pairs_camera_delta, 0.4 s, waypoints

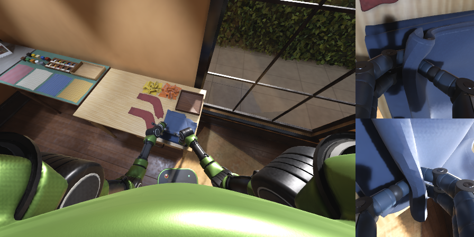R 60 149 998, 16 -6 99, 45 -88 -13, 2, tips 0 -8 141, 12 11 145, -12 12 145. L -119 98 1021, 5 27 96, 49 -85 21, 1, tips 0 8 141, 12 -11 144, -12 -10 144. Base. Head 0 62. Camera 1824, 1 -46 -89

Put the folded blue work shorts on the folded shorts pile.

R: position x=-5 y=+10 z=+1 rotation rx=-1.4 ry=-0.7 rz=+0.4 grip=-2 thumb thumb_x=+0 thumb_y=+21 thumb_z=-12 index index_x=+0 index_y=-20 index_z=-10 middle middle_x=+0 middle_y=-21 middle_z=-10 | L: position x=-5 y=+10 z=+2 grip=-1 thumb thumb_x=+0 thumb_y=-21 thumb_z=-13 index index_x=+0 index_y=+20 index_z=-10 middle middle_x=+0 middle_y=+19 middle_z=-9 | base forward=+0 left=+0 turn_left=+0.0
